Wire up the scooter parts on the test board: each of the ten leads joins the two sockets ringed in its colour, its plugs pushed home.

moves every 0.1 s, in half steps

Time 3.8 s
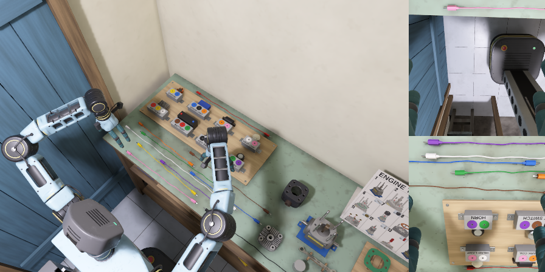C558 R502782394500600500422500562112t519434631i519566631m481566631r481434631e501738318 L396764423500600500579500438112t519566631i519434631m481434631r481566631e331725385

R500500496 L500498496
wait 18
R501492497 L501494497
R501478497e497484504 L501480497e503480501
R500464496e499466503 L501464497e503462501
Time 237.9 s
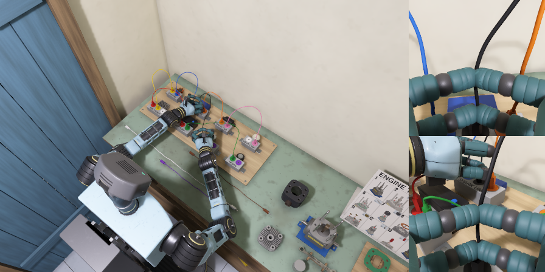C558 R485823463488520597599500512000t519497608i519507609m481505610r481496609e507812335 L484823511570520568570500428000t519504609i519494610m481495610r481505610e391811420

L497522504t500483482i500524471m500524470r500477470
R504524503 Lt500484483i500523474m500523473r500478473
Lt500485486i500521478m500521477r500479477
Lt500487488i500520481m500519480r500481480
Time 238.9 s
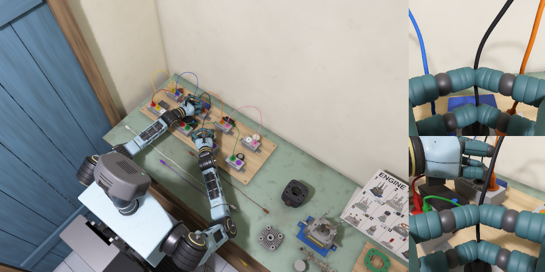C558 R485823463488520597599500512000t519497608i519507609m481505610r481496609e507812335 L484823510570520568570500428000t519504610i519493610m481494610r481506610e391811420

R502504499 L498500501e494500501
R502500499 L500496500i500507495e494500501
R501498497 L499494498t500495497m500507495r500493495
R500496496 L499492498t500494496i500508494m500508494r500492494
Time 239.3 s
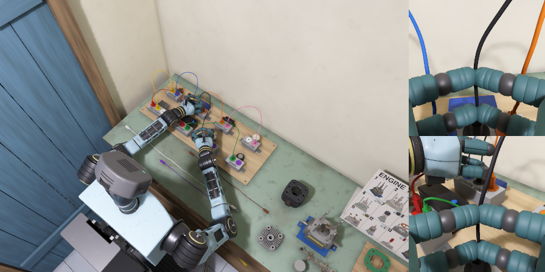C558 R485822463488521597599501512000t519497608i519507609m481505610r481496609e507812335 L484822511570521568570500428000t519504610i519493610m481494610r481506611e390811421

Li500509494
Lt500494495i500509493m500509493r500491493
Lt500493495i500510493
Lt500493494i500511492m500510492r500490492
L501496497r500489491
Lt500492494i500512491m500511491
Rt500517482i500475469m500475468r500524468
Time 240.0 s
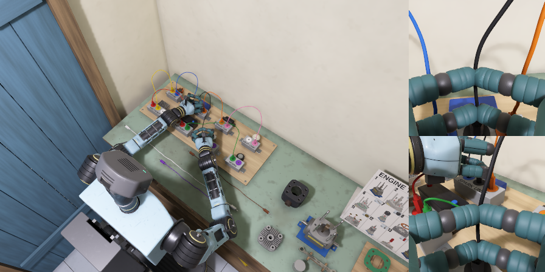C558 R485822463488521597599501512000t519497608i519507609m481505610r481496609e507812334 L484822511570521568570500428000t519504610i519493610m481494610r481506610e390811420

Rt500512487i500480478m500480477r500519477 Lt500496495i500508493m500507493r500493493
Rt500499496i500494492m500495492r500504492 Lt500504498i500499497m500498497r500502497
Rt500490500i500506499m500508499r500491499 Lt500510499i500494499m500492499r500508499
Rt500489501i500508500m500510500r500489500 Lt500510500i500492500m500491500r500509500
Rt500490503i500510502m500510501r500489501
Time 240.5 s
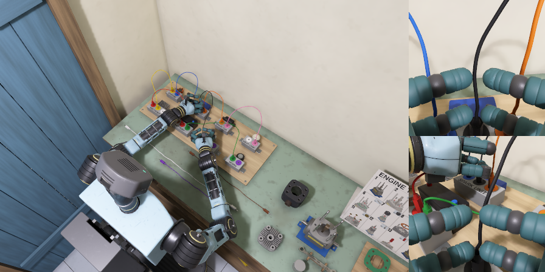C558 R485822463488521597599501512008t519487608i519511608m481512609r481488608e507812334 L484822511570521568570500428010t519513609i519488609m481488609r481512609e390811420

Rt500496501i500505501r500494501 Li500497500
Rm500502500r500499500 Lm500499500r500501500
R500496496r500501500 L497496495
R504482478m500499500 L485482481t500499500
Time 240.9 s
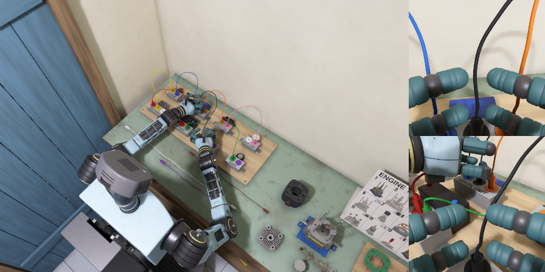C558 R485822463488521597599500512013t519485609i519515609m481516609r481485609e507812334 L484822511570521568570500428013t519515609i519486609m481485609r481515609e390811420

R511466456499502498500 L477466465501502502500
R521452437490508494500e537498458 L476454445500510513500
R531448425477514487500 L483446430501522527500
R545450418465518485500 L499450412502534542500
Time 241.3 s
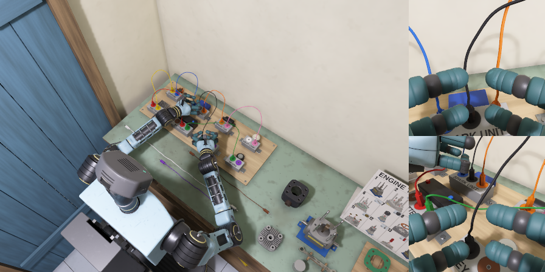C558 R489815452494529596600497507013t519485609i519515609m481515609r481486609e512812328 L480814501573527563564507424012t519514609i519486609m481485609r481515609e382811420

R559456410455522483500 L512458399502542551500
R572466406450520486500 L522470387500546556500
R581472401448516487500e566450479 L529476379499548559500
R587482395447508489500e571444472 L534486371499548559500
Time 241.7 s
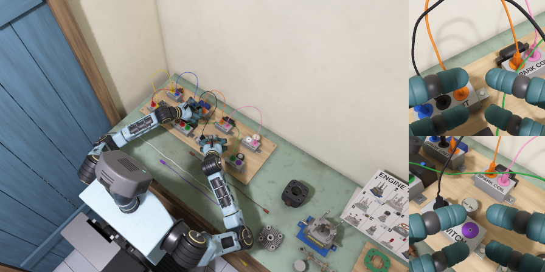C558 R502810437507554584599489498013t519485609i519515609m481515609r481486609e522807323 L484809482574550545538524411012t519514609i519486609m481485609r481515609e375803428

R593490393445502490500e569440464 L539492367501550558500
R596500391444492493500e564440455 L540500361501550558500
R598506390445484495500 L542506361499548559500
R597514388445476495500 L544516360499548559500
